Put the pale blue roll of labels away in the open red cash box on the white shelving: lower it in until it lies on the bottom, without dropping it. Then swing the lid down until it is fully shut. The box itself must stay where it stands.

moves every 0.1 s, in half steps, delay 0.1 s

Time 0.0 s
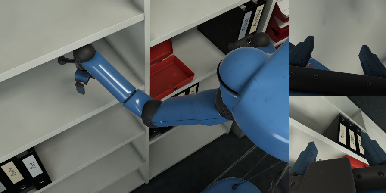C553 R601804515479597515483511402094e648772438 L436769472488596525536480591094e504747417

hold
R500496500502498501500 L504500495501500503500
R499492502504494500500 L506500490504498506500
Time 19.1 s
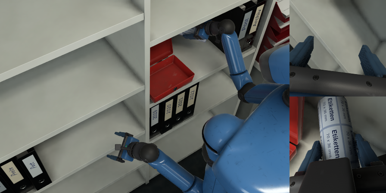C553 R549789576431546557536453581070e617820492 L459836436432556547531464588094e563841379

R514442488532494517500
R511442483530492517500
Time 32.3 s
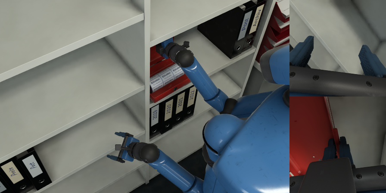C553 R505775541443520580488402517011e591817468 L459836436432556547531464588094e563841379

R532516455502500501534
R531522457500500500500
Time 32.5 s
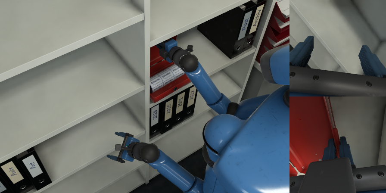C553 R508775537443519580489402515012e592819467 L460836436432556547531464588094e563841379

R530528458500500500500
R528532459496500498500
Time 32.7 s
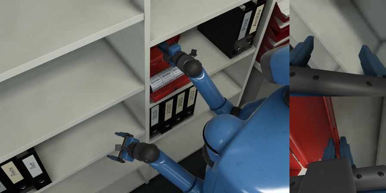C553 R513778531443517580490402514025e598825462 L460836436432556547531464588094e563841379

R528526459493500495500
R530526458490500494500
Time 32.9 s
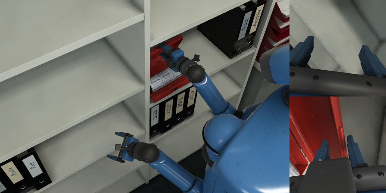C553 R515781526443520580488402516045e600827459 L459836436432556547531464588094e563841379

R531528457487500490500
R530534458484500487500
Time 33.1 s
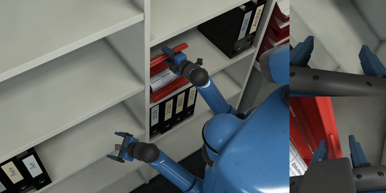C553 R518784523444524579486403520046e601828458 L459836436432556547531464588094e563841379

R528538464481500488500
R523544466481500488500
